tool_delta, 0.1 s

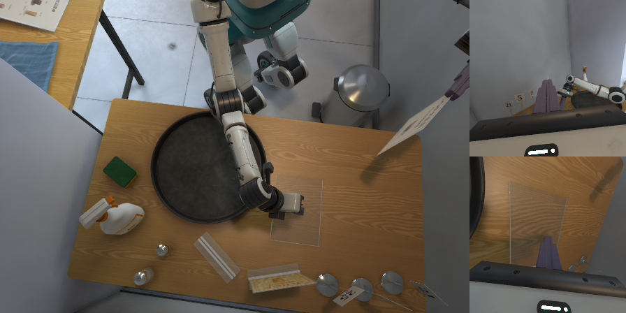R 197 940 80, 58 81 -9, 80 -58 -11, 0. L 461 578 296, -70 0 -71, -71 0 70, 0. Camera 978, 0 97 26, 100 0 0

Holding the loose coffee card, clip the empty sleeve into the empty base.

R501499501502501500501 L500500500500500500500
